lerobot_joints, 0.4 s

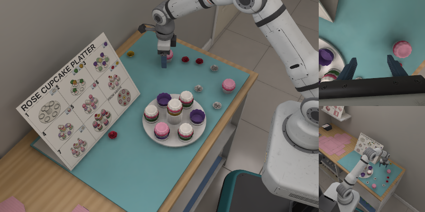R joints 19 44 87 0 50 -33, 633 -196 115, -1 0 -100, 25 -97 -1, 71. Torso joints 580. Camera 325 736 1096, 20 -56 -80, -95 -32 -1
{"j1.pos": 18.9, "j2.pos": 43.7, "j3.pos": 87.3, "j4.pos": 0.0, "j5.pos": 49.7, "j6.pos": -33.3, "grip.pos": 65, "t1.pos": 579.8}

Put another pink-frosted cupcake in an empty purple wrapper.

{"j1.pos": 24.9, "j2.pos": 51.1, "j3.pos": 76.6, "j4.pos": -0.7, "j5.pos": 52.5, "j6.pos": -36.9, "grip.pos": 65, "t1.pos": 579.8}
